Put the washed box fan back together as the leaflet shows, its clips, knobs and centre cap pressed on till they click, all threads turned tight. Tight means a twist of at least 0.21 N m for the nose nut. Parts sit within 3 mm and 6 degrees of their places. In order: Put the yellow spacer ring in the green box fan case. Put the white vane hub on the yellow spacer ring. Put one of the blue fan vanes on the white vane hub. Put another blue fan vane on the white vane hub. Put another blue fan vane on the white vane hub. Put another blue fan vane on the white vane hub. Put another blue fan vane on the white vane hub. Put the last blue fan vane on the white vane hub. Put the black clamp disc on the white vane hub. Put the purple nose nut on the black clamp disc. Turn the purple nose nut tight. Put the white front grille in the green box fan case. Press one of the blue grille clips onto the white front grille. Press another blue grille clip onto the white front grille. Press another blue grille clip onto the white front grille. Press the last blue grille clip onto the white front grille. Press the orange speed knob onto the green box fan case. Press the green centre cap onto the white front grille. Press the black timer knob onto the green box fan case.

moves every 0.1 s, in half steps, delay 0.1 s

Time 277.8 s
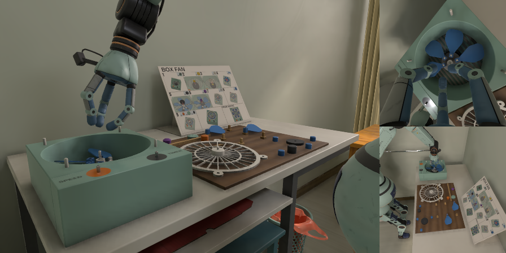C513 R454528390471593476541535584026t500479647i518510647m482510647e529411374

R551504580527438498500
R549502579525436498500
R549504579525434496500
R549504579523436496500
R549506579519436493500
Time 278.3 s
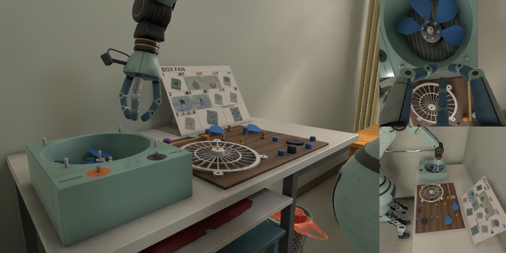C513 R469529412484598486484511598026t500478647i518511647m482510647e533413380

R549510579519434493500
R551512580518434491500
R549514579516434491500
R549516579514434488500
R550516578513434486500
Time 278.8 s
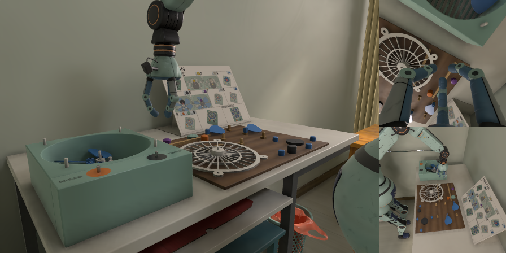C513 R483532434497600496429500570026t500478647i518511647m482510647e535417389

R550518578511434486500
R549518579509434485500
R549518579507434483500
R547518579507434481500
R548518577505434481500
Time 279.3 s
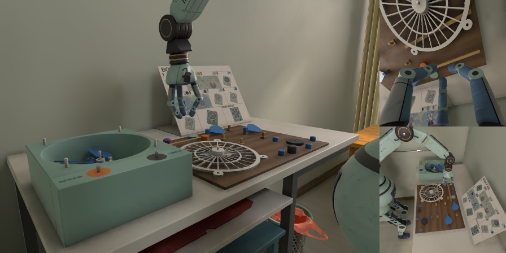C513 R497537457510599507402509515026t500478647i518511647m482510647e536425398

R549518579502434478500
R549518579500436478500
R547520579500436478500
R543524570498442477500
R537528559497452479500
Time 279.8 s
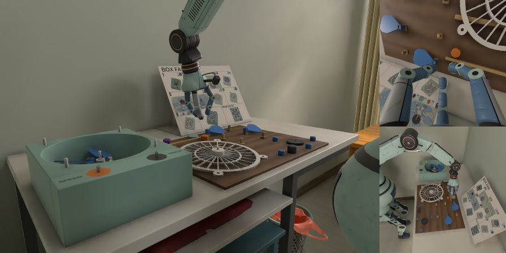C513 R511541479523596517415528456026t500478647i518511647m482510647e538437407

R522536536500472488500
R506540513501490496500
R498526500
hold
R498500500502500500500
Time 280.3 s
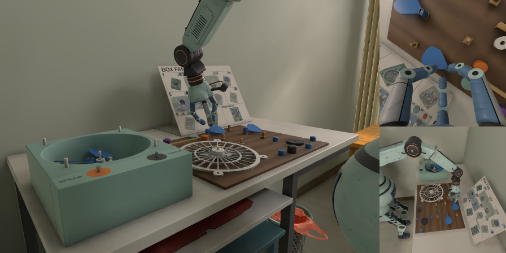C513 R515549485527594521426534441026t500478647i518511647m482510647e538443410

hold
R500502500
R500514500
R500526498
R498526500
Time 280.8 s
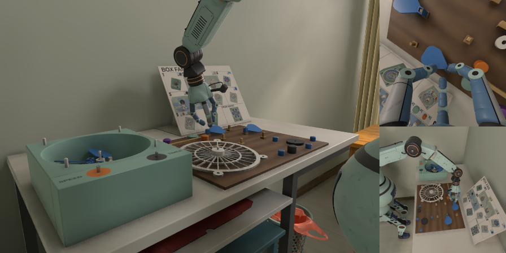C513 R515551485527594521426534442026t500478647i518511647m482510647e537445410

R498522500
R498520500
R500516500
hold
hold
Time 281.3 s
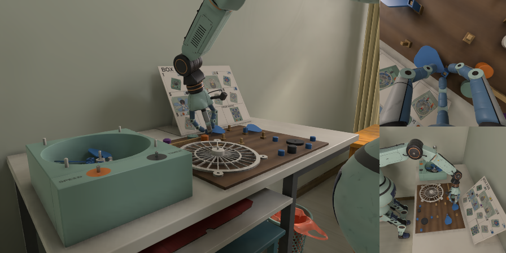C513 R515557485527594521426534442026t500478647i518511647m482510647e536448411

R500500500t500505500i495497500m504498500
hold
Rt500505500i495497500m504498500
Rt500505500i495497500m505497500
R500502500500498500500t500506500i497498500
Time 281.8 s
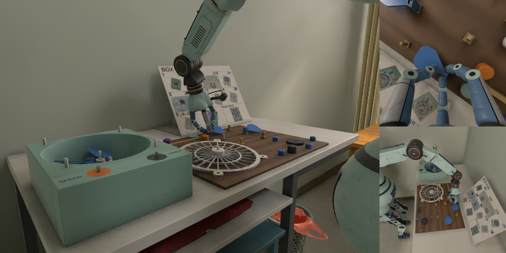C513 R515557485527594521426534442017t500483647i514508647m486508647e536448411

Rt500506500i499499499m505497500
Rt500507499m501500499
R498504500500500500500t500508499
Rt500508499
Rt500509498
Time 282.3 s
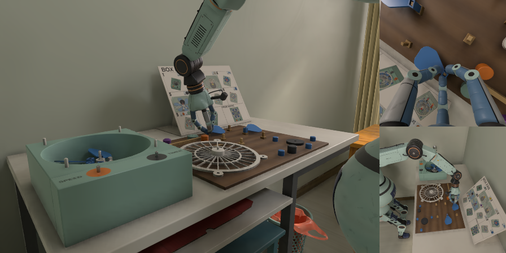C513 R515556485527594522427535442013t500488648i513507647m486508647e536447411

Rt500506496i495497497m506497497
Rt500510494i489494494m512493494
Rt500514492i484491491m518490490
Rt500513493i484492491m518490490
hold
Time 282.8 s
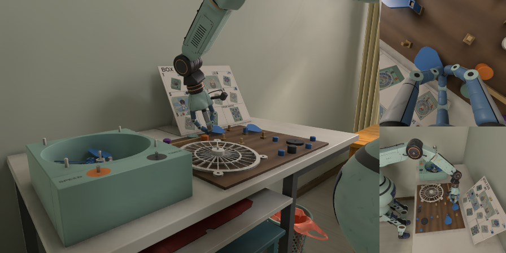C513 R515556485527594522427535442006t500493646i511505646m488506646e536447411

R498496502m517492490
R498486502
R498476502
R498470500
R498470500
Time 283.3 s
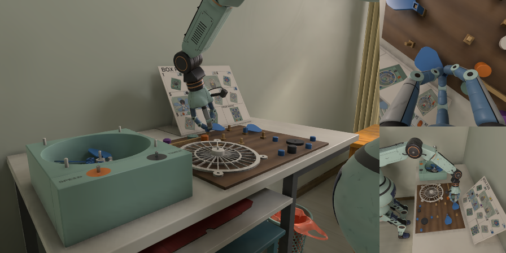C513 R515552485527594522427535441005t500493646i511504646m488506646e537444410

R498472500
R500482500t500506497i488497494m513494493
hold
hold
hold
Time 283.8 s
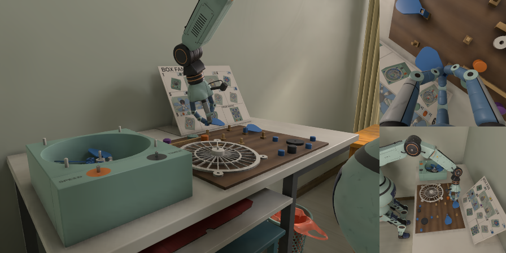C513 R515548485527594522427534441006t500493646i511505646m488506647e537442409

R500480500
R497460495500502500500
R486456475500508500500
R470466450500514500500
R454470425500522502500
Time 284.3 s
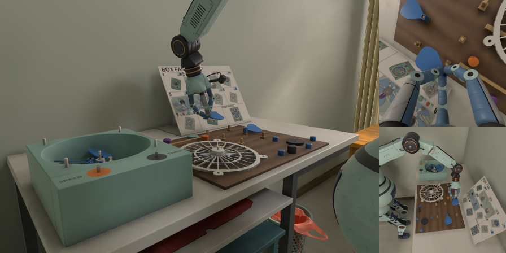C513 R512540479528594520423534446006t500493646i511505646m488506647e537435405

R443472405498528502500t500507496i487496493m514494492
R440474398498530500500t500508495i485495492m516494491
R438474398500530500500t500510495i483495491m517493490
R439474396500532502500t500510495i483494490m518492489
R439474394498532500500
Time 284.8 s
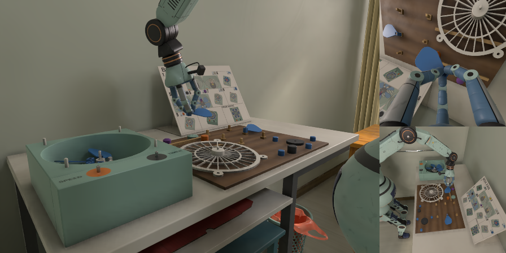C513 R495532452531594512411533469005t500494646i511505646m488506646e529427392

R439474396498532500500
R437476396498532500500
R437480394498532498500
R437484394499532496500
R437490394501532496500
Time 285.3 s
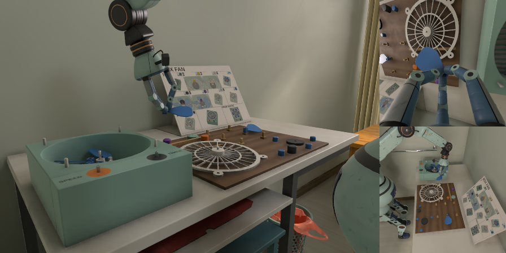C513 R479526422534594502406535496005t500494646i511505646m488506646e521424380

R437494396500530498500
R437496394500530498500
R437496396501532496500
R438498398501532494500t500509495i482495490m519492489
R443504407501528494500
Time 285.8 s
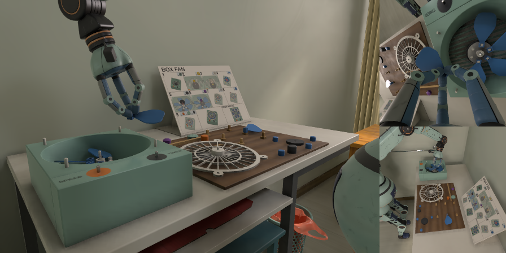C513 R462525393537592494411538524005t500494646i511505646m488506646e511429369

R461524434498518498500
R478544464498510500500
R491556484
R496560497500502500500t500504498i487497494m514495493
R500556500
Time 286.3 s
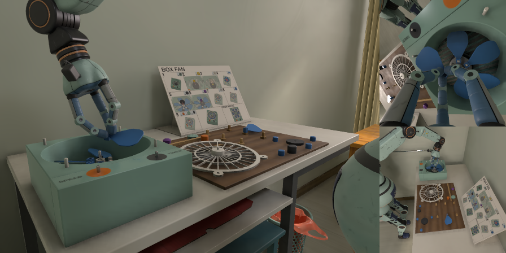C513 R456536383539592490414540533005t500494646i511505646m488506647e505438366

R502548500i486497493m515495492
R502526500
hold
R500500500
hold
R500502500500498500500
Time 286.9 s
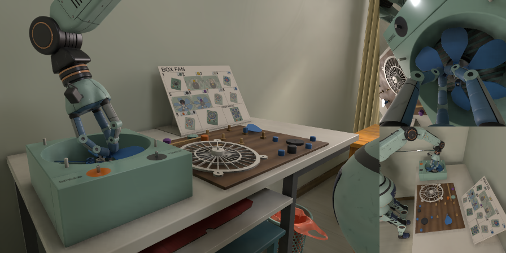C513 R456543383538592490414540533006t500493646i511505646m488507647e504441367

R500502500498488502500
R502504500496478501500
R502506500496478501500
R500508500496484501500
R500510500498490502500
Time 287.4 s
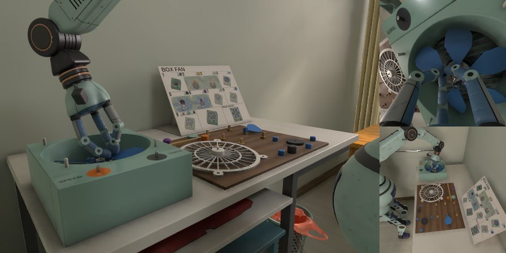C513 R456544383539592493410539518006t500493646i511505646m488507647e503441366

R500510500
R500506500
Rt500504498
Rm516495491
hold
R500500500500502500500t500507496i483496490m518494489
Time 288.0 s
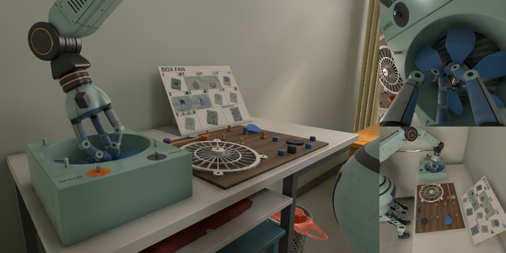C513 R456546383538592493409539516006t500493646i511505646m488507647e503442366

R498502498500508500500t500514492i475492484m526490483
R498502498500516500500t500517489i471489479m530487478
R498502498500518500500
R498504498500518500500t500513492i477490484m525489483
R498502498t500504498i492497496m509496496
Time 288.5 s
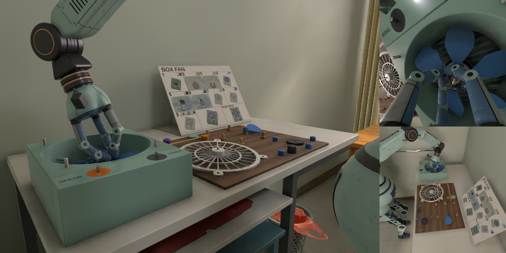C513 R456546382538592489412539526004t500495645i510505645m488506646e503443367

Rt500498500i501501500m499501500
Rt500496500i503502500m497502500
Rt500495500i504502500m496502500
Rt500490501i506504501m495503500
Ri504503501m497502500
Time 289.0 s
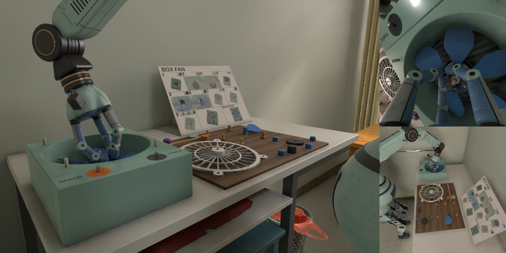C513 R456546382537592488413539529014t500489645i514507646m484508647e503443367

Rt500494501i501501501m500501500
Ri500501500m501500500
R500492500
R500484500i500502501
R500482500i500501501
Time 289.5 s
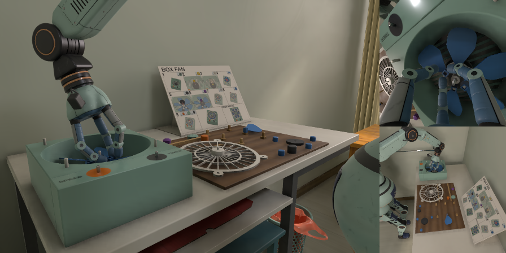C513 R456545382537592488413539529022t500482647i516509646m483510647e504441367

R502484502
R506490513
R512498524
R509508518
R503514507
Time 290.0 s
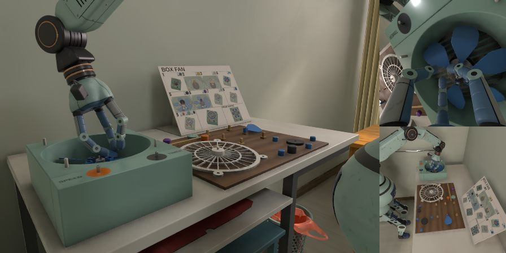C513 R457542385537592488413539529022t500481647i517510647m483510647e505440369

R500516500
R500516500
hold
hold
Ri500501500
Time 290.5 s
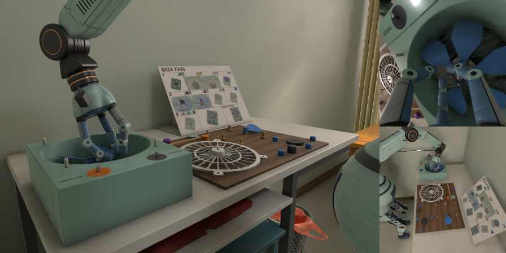C513 R458546386537592488413539529021t500481647i516509647m483510647e504442369

R500502500
R500498500
R500474500
R504446503
R514424515500498500500
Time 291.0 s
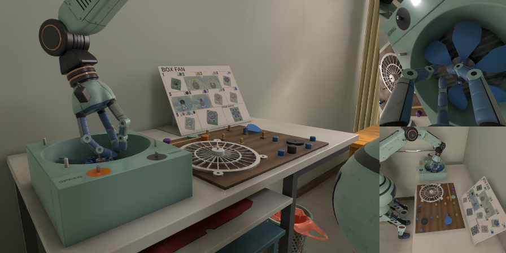C513 R458540386537592488413539529021t500481647i516509647m483510647e506438369

R529418531500492500500t500497500i503501500m498501500
R553450556500484502500
R574486580497478504500i502501500
R584504591497474504500
R584506591499474504500
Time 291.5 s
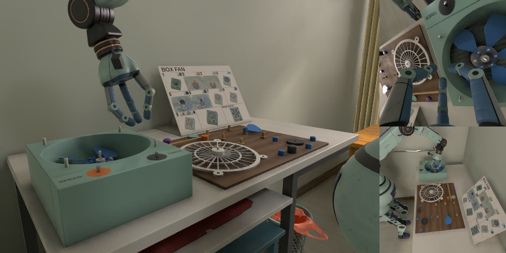C513 R473529403536593493408536514027t500479647i518510647m482511647e517425375

R582508589501474504500
R584510590501474504500
R584512590500474502500
R584514590500474502500
R582516589502474502500
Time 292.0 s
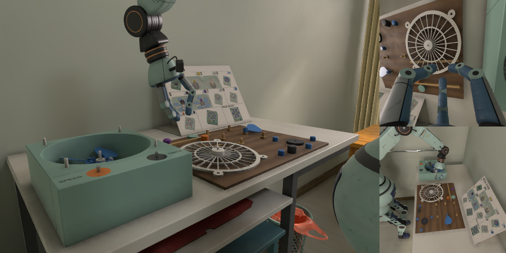C513 R496532428533594501406533491027t500479647i518510647m481511647e529419385

R584516590502474500500
R584516591502474500500
R582516589502474500500
R582516589502474500500
R582516591502474500500
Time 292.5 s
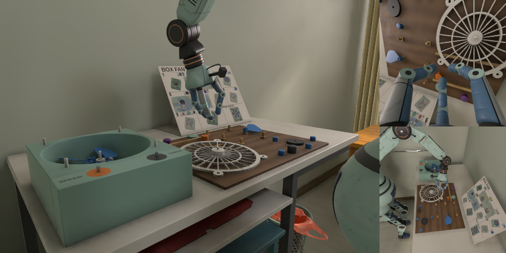C513 R520537454530595509411532468027t500479647i518510647m481511647e540420396

R582516591502474500500
R584516591502474498500
R584518590502474498500
R580518589504474499500
R573520582504478499500
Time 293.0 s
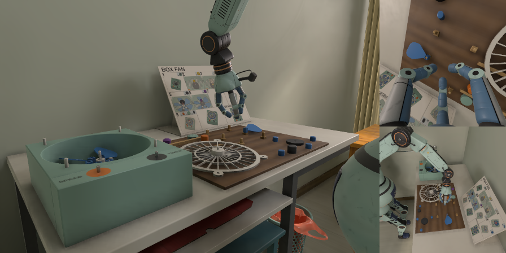C513 R542541479528594517421533448027t500479647i518510647m481511647e551425407

R559524569502482498500
R536534541502488498500
R511540516
R500526502
hold
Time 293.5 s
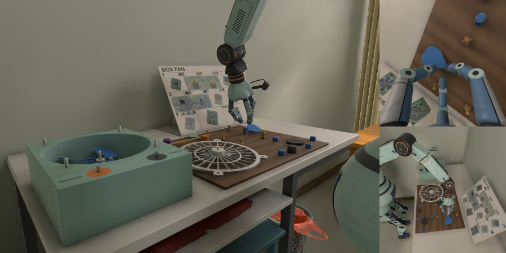C513 R551549489527594521427534441027t500479647i518510647m481511647e555432413

hold
hold
R500514502
R499526504
R501526504
R500522502
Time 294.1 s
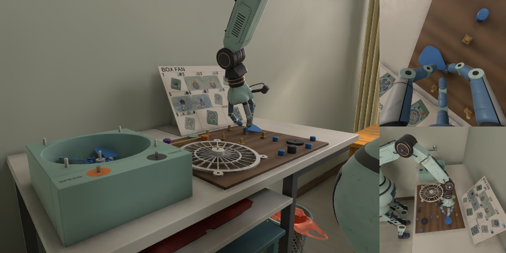C513 R551553489527594521427534441027t500479647i518510647m481511647e555435415

R500520500
R500518498
hold
R500502500
hold
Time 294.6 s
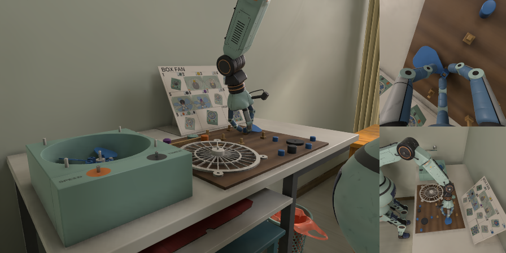C513 R551557489527594521427534441027t500479647i518510647m481511647e554438416

Rt500505500i496498500m504498500
hold
Rt500505500i496498500m504498500
Rt500506500i495497500m505497500
Rt500506500
Rt500507499i495497500m505497500
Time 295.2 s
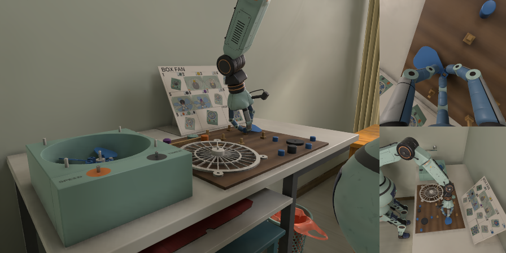C513 R551556489527594522426535442016t500484648i514508647m486508647e554437416

Rt500508499i500500499m501500500
Rt500508499m500500499
Rt500508499
Rt500505498i498499499m503498498
Rt500508496i492496497m510494496
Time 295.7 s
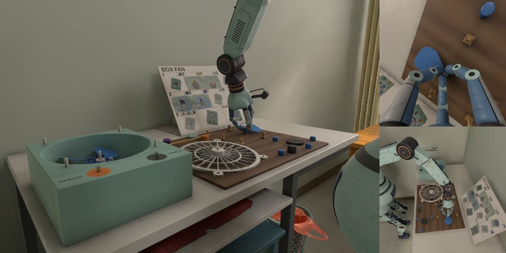C513 R551556489527594522426535442012t500489648i513507646m486508647e554437416

Rt500512493i486492493m516491492
Rt500515491i483491490m519490489
hold
R498502502t500511494
R498492500
R498482500
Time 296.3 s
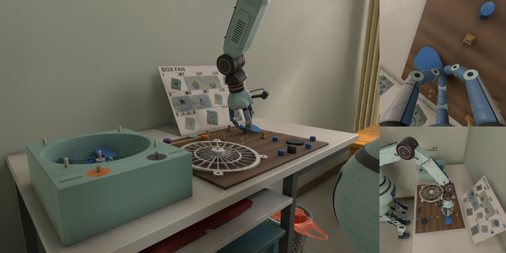C513 R551556489527594522426535442005t500493645i511505646m488505647e554437415

R498474500
R498470500
R500470500
R500478500t500508496i486495493m516493491
R500490500t500506497i488496494m514494493
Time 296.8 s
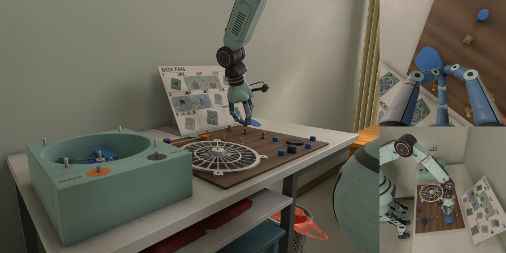C513 R551549489527594522427534442005t500493645i511505646m488505647e555432413

hold
Ri488496494
hold
R500490500
R500470500
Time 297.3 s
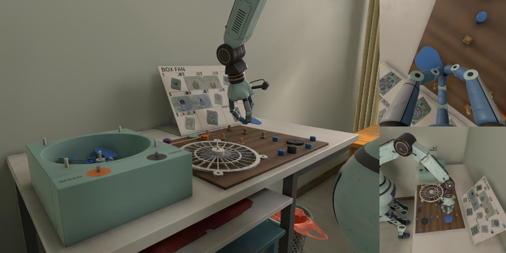C513 R551548489527594521427534441006t500493646i511505646m488506647e555431413

R490460490
R473466471
R452474449
R433478432500498500500
R422482420
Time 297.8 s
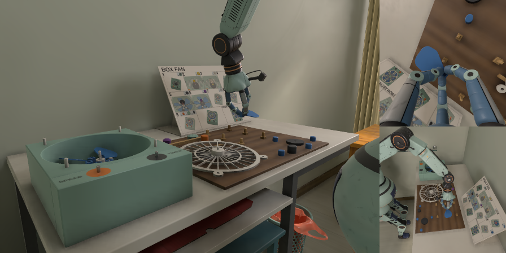C513 R543539481527594522427534441006t500493646i511505646m488506647e551422405

R420482413500500500500t500507496i486496493m516494491
R419482415500500498500t500509495i484495491m518493489
R417482415t500510494i483494490m519492488
R417482415500500500500t500510495
R417482415t500509495
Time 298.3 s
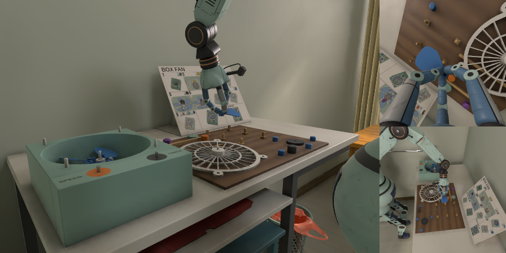C513 R521534457527593523428536441005t500494645i511505646m488505646e541415391

R419482417500498500500m519493489
R419484417
R417482417
R419484417500500500500
R417484415
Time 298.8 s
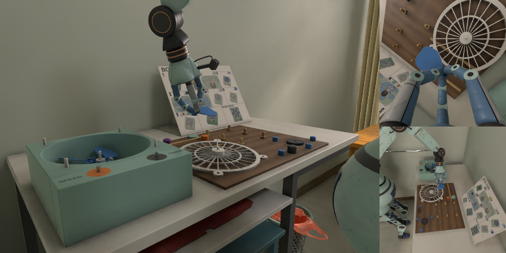C513 R498529434527593524428536441005t500494645i511505646m488506646e532412378

R417486415500498500500
R419490417t500508496i484495491m518494490
R417492417t500509495i482494490m519493489
R415492416500500500500t500507497i484496492m517494491
R417496415t500508496i483495491m519493490
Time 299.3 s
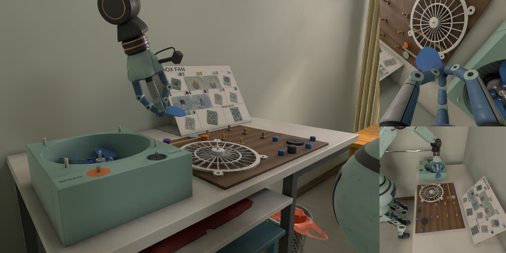C513 R475526411527593525429537440005t500494645i511505646m488506646e521415367

R419498417502498500500t500507497i484496492m517494491
R422500422t500505497i486496493m516495491
R438512437
R464534463t500506497i485496492m517494491
R483550483t500508496i483495491m519494489
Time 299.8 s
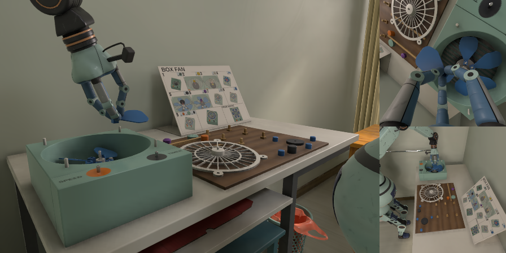C513 R456527390527592526430538440006t500493646i511506646m488506647e510424358

R495558495t500505498i486496493m516495492
R500556500t500504498
R502550500
R500534500
R500516500
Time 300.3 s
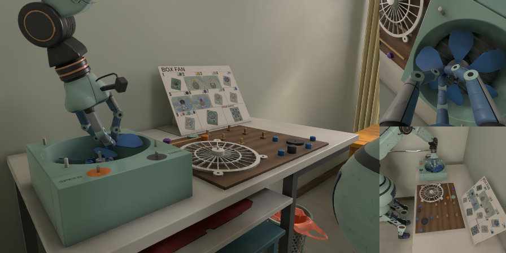C513 R455542389527593526430538440006t500493646i511506646m488506647e506432359

hold
R500500500
hold
R500504500500500498500
R502508500501502494500
R502512500501504494500
